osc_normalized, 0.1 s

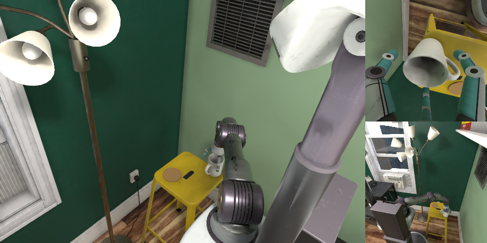R 369 -427 737, 9 -12 -99, 31 95 -9, 106, tips 0 -61 123, 51 30 124, -51 30 124. Camera -77 435 1653, 50 -63 -59, -75 -65 6

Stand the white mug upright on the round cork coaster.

[-0.004, 0.001, -0.033, 0.000, 0.000, 0.000, -0.37, 0.000, 0.088, 0.010, -0.128, -0.077, 0.006, 0.128, -0.077, 0.006]
